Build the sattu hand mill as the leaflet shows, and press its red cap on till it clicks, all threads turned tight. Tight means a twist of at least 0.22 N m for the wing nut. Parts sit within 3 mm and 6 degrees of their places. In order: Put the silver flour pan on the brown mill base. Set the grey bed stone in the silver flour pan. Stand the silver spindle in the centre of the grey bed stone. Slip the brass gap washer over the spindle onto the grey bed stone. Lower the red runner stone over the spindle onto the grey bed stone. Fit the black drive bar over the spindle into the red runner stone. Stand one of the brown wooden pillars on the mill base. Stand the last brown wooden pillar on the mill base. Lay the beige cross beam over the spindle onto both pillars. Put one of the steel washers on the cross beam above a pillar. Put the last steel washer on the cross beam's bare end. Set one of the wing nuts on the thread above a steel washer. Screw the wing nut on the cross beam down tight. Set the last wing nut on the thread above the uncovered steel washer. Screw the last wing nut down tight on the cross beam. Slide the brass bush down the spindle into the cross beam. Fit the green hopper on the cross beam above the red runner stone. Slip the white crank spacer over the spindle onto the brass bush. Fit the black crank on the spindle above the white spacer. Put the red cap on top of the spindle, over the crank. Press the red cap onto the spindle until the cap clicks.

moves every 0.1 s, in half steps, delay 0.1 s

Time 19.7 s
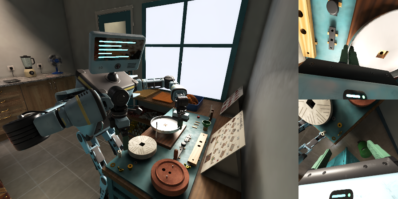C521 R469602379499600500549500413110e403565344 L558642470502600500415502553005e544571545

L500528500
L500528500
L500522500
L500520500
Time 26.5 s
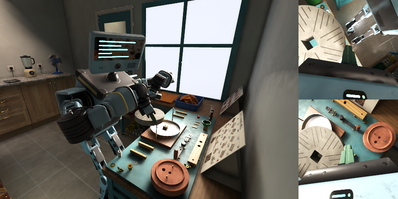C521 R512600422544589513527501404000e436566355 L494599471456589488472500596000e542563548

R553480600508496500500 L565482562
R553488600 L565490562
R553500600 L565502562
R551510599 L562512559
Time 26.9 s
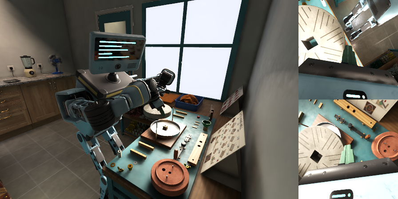C521 R525599439544589513527501404000e453562368 L507598488456589487472500596000e537566568

R548522596 L560524556
R543534590 L555538552
R536550581 L548552542
R527564572 L540564534
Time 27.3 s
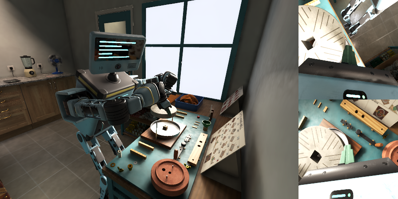C521 R537608454544589513527501404000e465565383 L519606503456589487472500596000e529573583

R517574559 L530574521
R509576548e516542527 L521578510e486512520
R502570538e510538518 L514572500
R496560533e506536511 L510562493
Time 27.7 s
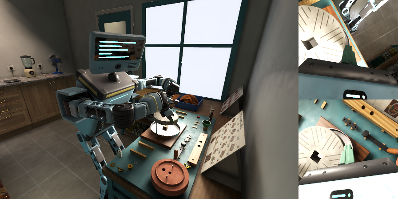C521 R542627460544589513527501404000e470575391 L524625509455588487472500596000e524578589

R492542528 L506544489
R492522525 L504524487
R490504524 L503506486
hold
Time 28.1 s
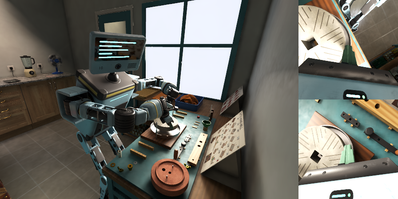C521 R542637461544589514527501404000e471581392 L525636510455588487471500596000e523580590

hold
R493486524
hold
R490492524508498500500 L504494487493500496500
R489498525 L504500487
R489502525507498499500 L504502487
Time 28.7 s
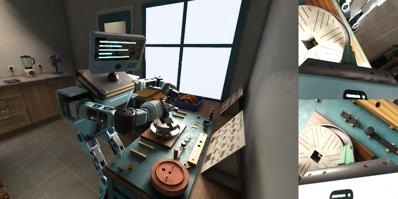C521 R542639461544589514527502404000e471582392 L525637510456589487472500596000e523580590

R492502525 L504504487
R492504525 L503506486
R493506524 L503508486
R493512524 L503512486
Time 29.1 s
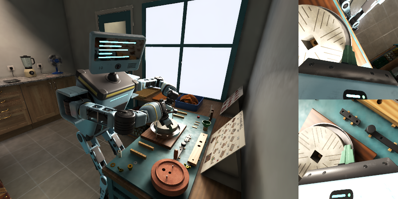C521 R542642461545588513527501404000e471584392 L525641510456589487472500596000e523581590

R492514523 L504514484
R492512523 L504514487
R493510521506498500500 L504510487493500499500
R494502514 L503502492496502499500
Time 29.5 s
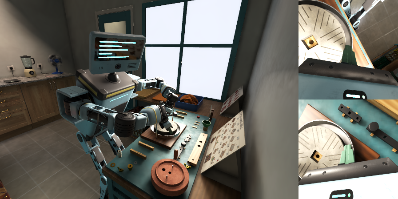C521 R542648462545588514527501404000e471587393 L525646510456589487472500596000e524582589

R497496506503500500500 L501496496
R499498499500500500500 L500496500499500499500
R501500493499500501500 L499498504500500500500
R503502492
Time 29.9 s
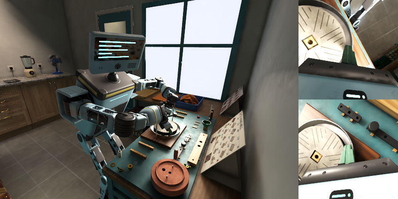C521 R542648461545588513527500404000e471588393 L525647511456589488473500596000e524583589

R503502494500502500500
hold
hold
R491482494 L500476500500498500500
